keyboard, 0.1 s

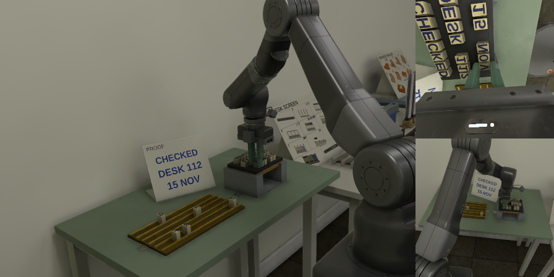R 127 500 1309, 0 100 0, 73 0 -68, 19. Base. Camera 609, -2 30 95, 100 6 0

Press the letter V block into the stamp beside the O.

> f3 x19
